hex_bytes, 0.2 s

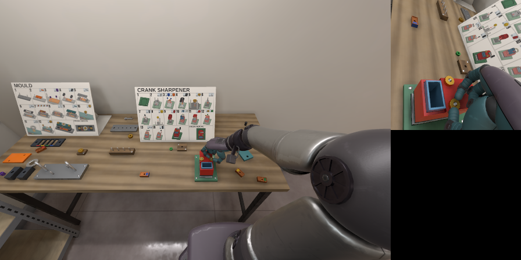R 71 548 367, -9 100 -3, -83 -6 55, 6, tips 18 32 107, 19 61 108, 7 45 63, -10 43 56, -22 42 51. Base. Head 0 45. Camera 1417, 0 71 71, 100 0 0

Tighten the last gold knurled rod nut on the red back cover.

800800800800800800FFF7DF74F85E7E48AB862800800800800800800800800800800800800800800
